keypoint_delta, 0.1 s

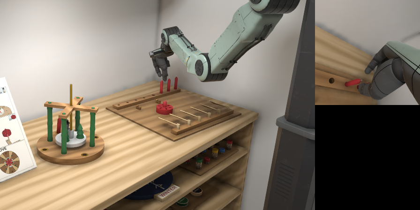R 64 618 1960, 21 96 17, -43 -7 90, 16, tips 19 32 149, 21 81 150, 8 52 89, -13 48 80. Base. Camera 726, 3 36 93, 100 -7 0

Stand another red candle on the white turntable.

R500508499497499505502500494t500504500i500495500m500500500r500500500 B500500500
